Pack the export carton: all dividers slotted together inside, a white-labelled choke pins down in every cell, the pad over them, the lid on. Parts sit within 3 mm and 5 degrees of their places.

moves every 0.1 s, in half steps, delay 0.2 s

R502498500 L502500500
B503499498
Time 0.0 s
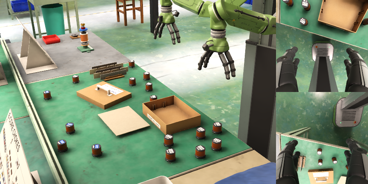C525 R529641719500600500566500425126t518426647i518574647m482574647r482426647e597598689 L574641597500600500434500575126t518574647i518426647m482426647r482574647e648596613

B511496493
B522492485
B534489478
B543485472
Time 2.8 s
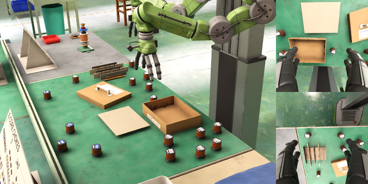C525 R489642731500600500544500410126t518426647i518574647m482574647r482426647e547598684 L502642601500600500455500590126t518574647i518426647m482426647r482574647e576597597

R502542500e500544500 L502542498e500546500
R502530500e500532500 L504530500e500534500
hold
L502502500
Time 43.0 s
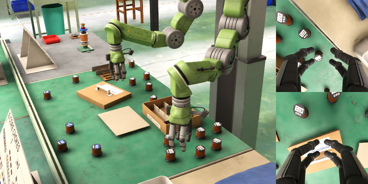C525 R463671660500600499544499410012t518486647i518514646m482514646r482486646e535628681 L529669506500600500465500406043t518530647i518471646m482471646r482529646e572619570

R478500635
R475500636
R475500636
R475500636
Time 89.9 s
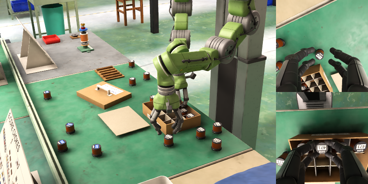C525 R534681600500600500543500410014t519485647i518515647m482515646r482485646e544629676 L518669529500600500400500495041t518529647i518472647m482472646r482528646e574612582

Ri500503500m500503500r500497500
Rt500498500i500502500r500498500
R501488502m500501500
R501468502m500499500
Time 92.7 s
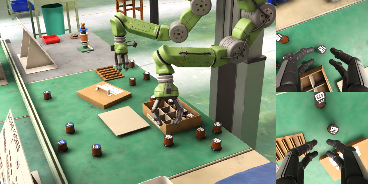C525 R467670694500600499528499404023t518480646i518520646m482520646r482480646e542622685 L520670543502590457400500495042t518529647i518471647m482470646r482529646e591618597

R526500633502504499500
R524500632502504499500
R524500632502504500500
R522500632504504501500 L500500500
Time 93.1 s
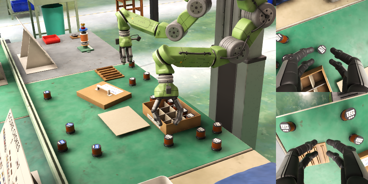C525 R472670720500600499525499403023t518480646i518520646m482520646r482480646e540620687 L520670543502590457400500495042t518529647i518471647m482470646r482529646e591618597

R519500617
R517500593502502499500
R512500559
R508498527
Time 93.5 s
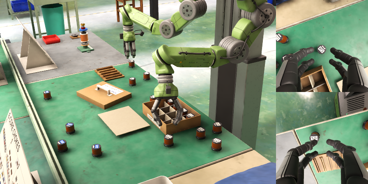C525 R476671745500600499523499403023t518480646i518520646m482520646r482480646e534619694 L520670543502590457400500495042t518529647i518471647m482470646r482529646e591618597

hold
R502498499
hold
hold
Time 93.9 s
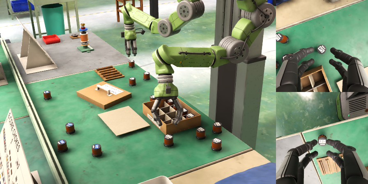C525 R477671751500600500523500403023t518480646i518520646m482520646r482480646e531618698 L520670543502590456400500495042t518529647i518471647m482470646r482529646e591618597

hold
L502500499
L505500497
hold
hold
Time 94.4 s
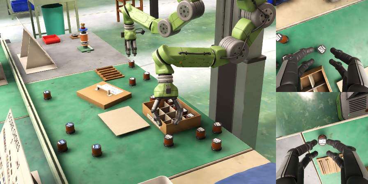C525 R477671751500600500523500403023t518480646i518520646m482520646r482480646e532618698 L520670543502590456400500495042t518529647i518471647m482470646r482529646e591618597

hold
L482498528511522499500t500495500i500505500m500504500r500495500
L469498558523546498500
L490496570533564494500t500495500i500505500m500504500
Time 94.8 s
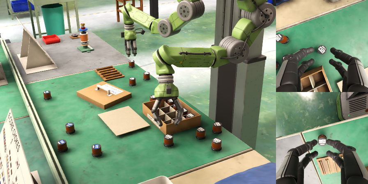C525 R477671751500600500523500403023t518480646i518520646m482520646r482480646e532618698 L520670543502590456400500495042t518529647i518471647m482470646r482529646e591618597

L526494567535574491500t500495500i500505500m500504500r500495500
L558494556537580485500t500495500i500505500m500504500r500495500
L571494545536582480500t500495500i500505500m500504500e525490517
Re502496499 L574494540534582474500t500495500i500505500m500504500r500495500e510498511
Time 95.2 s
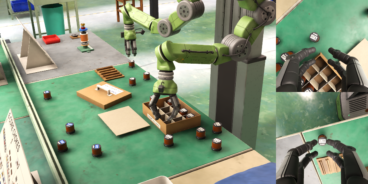C525 R476671751501600500523500403023t518480646i518520646m482520646r482480646e532618698 L518670556492597476406501535031t518523647i518476646m482475646r482524646e595616598

L574494542528582470500t500495500i500505500m500504500r500496500
L575494544524580465500t500495500i500505500m500504500r500496500
Re500502500 L579496545520578464500t500495500i500505500m500504500r500495500e510466501
L575494544513568466500t500495500i500505500m500504500
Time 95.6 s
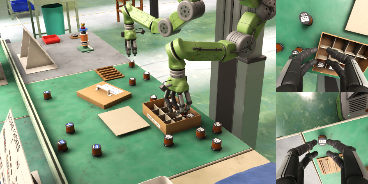C525 R477670751500600500523500403023t518480646i518520646m482520646r482480646e532618698 L533669566503600501442501581019t518517647i518482647m482479646r482519646e599613601

L567496538507552473500t500495500i500505500m500504500r500495500e527488501
L543498524504530485500t500495500i500505500m500504500r500495500
Lt500495500i500505500m500504500r500495500
Lt500495500i500505500m500504500r500495500
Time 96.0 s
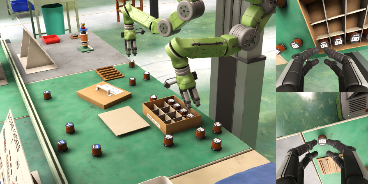C525 R477671751500600500523500403023t518480646i518520646m482520646r482480646e532618698 L548668576527596503486501599007t518511647i518488647m482484646r482514646e603607601

Lt500496500i500505500m500504500r500495500
Li500504500m500504500r500495500
Lm500504500r500496500
L498508500i500504499m500504500
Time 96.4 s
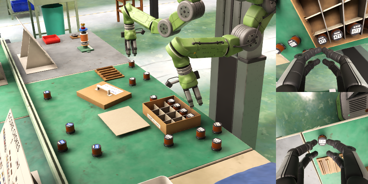C525 R477671751500600500523500403023t518480646i518520646m482520646r482480646e532619698 L550668577529596503490500600000t518506647i518492647m482488646r482508647e604607602

L490524498m500504500
L488538497m500505500
L490540498t500495498i500507497m500504498r500495498
L496536499i500508497m500504498r500494498
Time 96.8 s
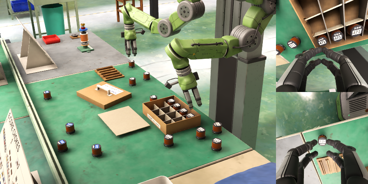C525 R477671751500600500523500403023t518480646i518520646m482520646r482480646e531619698 L549670577529596503490500600000t518506647i518493648m482491647r482506647e603609601

L500526498i500507497
L502514500i500507497m500504498
Lt500493497i500510496m500507497r500492496
L504508499t501488494i500517492m500515493r500484492
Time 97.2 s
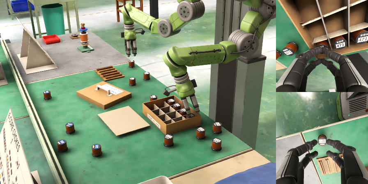C525 R477671751500600500523500403023t518480646i518520646m482520646r482480646e531619698 L548677576529596503490500600000t518506647i518494647m482492647r482505647e601613600

L506508500500500498500t501485492i500522488m500520489r500480488
L508508500m500519490r500480489
L510506501i500522489
L510506501t500486493
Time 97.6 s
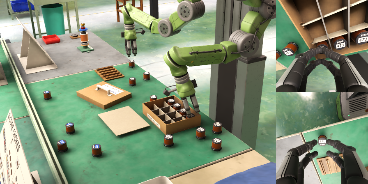C525 R477671751500600500523500403023t518480646i518520646m482520646r482480646e532619698 L548677576529596503490500600000t518505647i518494647m482493646r482503646e602613601

hold
L508504500
L506498500
L506488500
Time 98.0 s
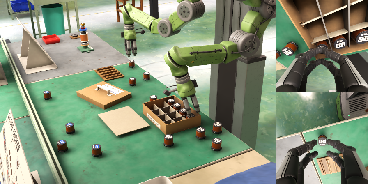C525 R477671751500600500523500403023t518480646i518520646m482520646r482480646e531619698 L548677576529596503490500600000t519504646i518494646m482493646r482503646e602613601

L504472499
L502460499
L502454500
L500462500
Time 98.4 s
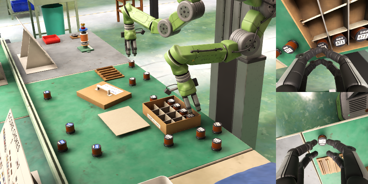C525 R477671751500600500523500403023t518480646i518520646m482520646r482480646e531619698 L549675576529596503490500600000t518505647i518494647m482493646r482503646e603611601

hold
hold
Lt500489494i500517491m500515493r500485492
Lt500496498i500507497m500504498r500496498
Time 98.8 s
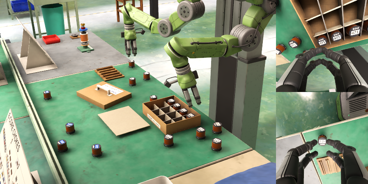C525 R477671751500600500523500403023t518480646i518520646m482520646r482480646e531619698 L549668577529596503490500600000t518505647i518494647m482493646r482503646e603607601

Lt500497498i500505497m500503498r500497498
L501500504500498500500t500497498m500502498r500497498
L488500530500492500500t500497498
L474500561500482500500i500505498
L461500589500470500500
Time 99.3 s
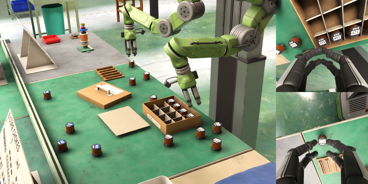C525 R477671751500600500523500403023t518480646i518520646m482520646r482480646e532619698 L549668577530595503490500599000t518506647i518494647m482492646r482504646e603607601

L455500604500460500500
L451500611502454500500t500497498e469526484
Re502492499 L453500610502456500500e466524489
L461500595502464500500e469516494
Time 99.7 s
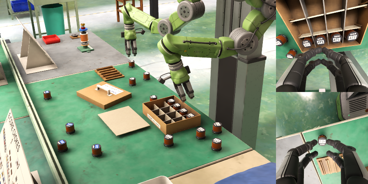C525 R477671751500600500523500403023t518480646i518520646m482520646r482480646e531619698 L541668593529595507471501596000t518506646i518494647m482491646r482504646e600611597

L469498573501476502500i500504498e474506497
L484500539501486502500t500497499
hold
L502500500
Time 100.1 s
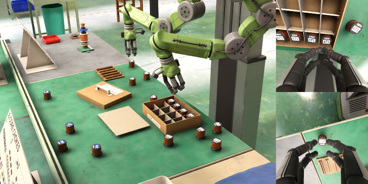C525 R477671751501600500523500403023t518480646i518520646m482520646r482480646e532618698 L533668613526596514449501586000t518506646i518494646m482491646r482504646e593614596

L502500499502500500500
L500502498
L495516495
L489530493
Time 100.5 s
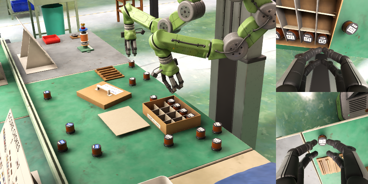C525 R477671751500600500523500403023t518480646i518520646m482520646r482480646e532618698 L532668615525596515447501585000t518506646i518494646m482491646r482504646e592614596

L492540492502500500500
L495540495
L500530498t500498499
L502518499
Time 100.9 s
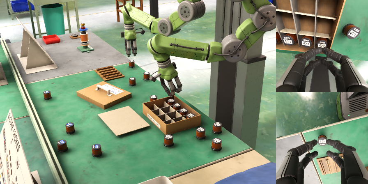C525 R477671751500600500523500403023t518480646i518520646m482520646r482480646e532618698 L530673614525595516447500585000t518506646i518494646m482491646r482504646e591617596

L502510499
Lt500495498i500507497m500507498r500494497
L504506499t500490495i500515493m500514494r500486493
L506506500t500486493i500520490m500519491r500482490
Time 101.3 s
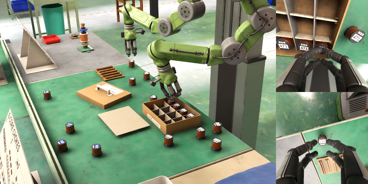C525 R477671751500600500523500403023t518480646i518520646m482520646r482480646e532618698 L530677614525595516447500585000t518506646i518494646m482491646r482504646e591619596

L508506502
L510504502t500486494r500482490
Lm500518491
Li500520490
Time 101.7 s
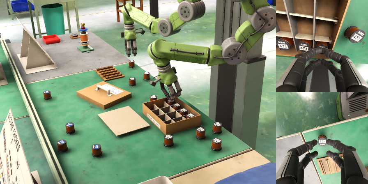C525 R477671751500600500523500403023t518480646i518520646m482520646r482480646e532618698 L530678614524596516447499585000t518505645i518495645m482493645r482503645e591619596

L506500500
L506492500
L504478499t500485493i500521490m500519491r500481490
L502466499
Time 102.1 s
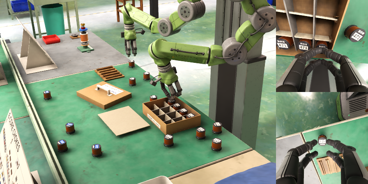C525 R477671751500600500523500403023t518480646i518520646m482520646r482480646e532618698 L530677614524596516447499585000t518505646i518494646m482493645r482503645e592619596

L502456499
L502456499
L502470499
hold
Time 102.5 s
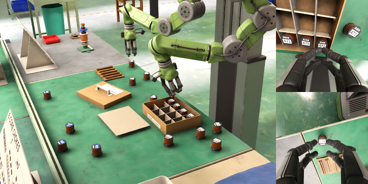C525 R477671751500600500523500403023t518480646i518520646m482520646r482480646e532618698 L531671614525596516447500585000t518504646i518494647m482493646r482503646e592616596

hold
L500500500t500492497i500512495m500509496r500490496
L503500495t500497499i500506498m500503499r500497499
L518500472500504500500i500505498
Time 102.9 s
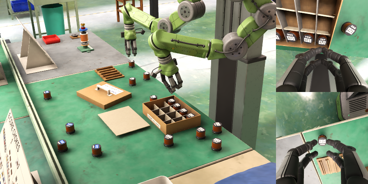C525 R477671751500600500523500403023t518480646i518520646m482520646r482480646e532618698 L531668614525595516447500585000t518504646i518494647m482493646r482503646e592614596

L533502443500506500500t500497498m500503499
L546502417500508500500t500497498m500503498
L553502406500512500500
L547502415498510500500
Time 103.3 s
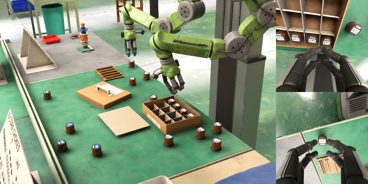C525 R476671751501600500523500403023t518480646i518520646m482520646r482480646e532618698 L534668609525595516448500586000t518506647i518493647m482492646r482504646e595612596

L538502433498508500500t500497498r500497498e521490514
L520500462i500505498e510498509
Lr500497498e503502503
Li500504498
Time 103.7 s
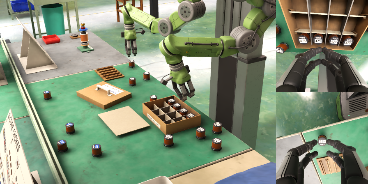C525 R477671751500600500523500403023t518480646i518520646m482520646r482480646e532618698 L543668592526595515454499589000t518506647i518494647m482491646r482504646e602608599

hold
L500502498
L495516495
L490532491
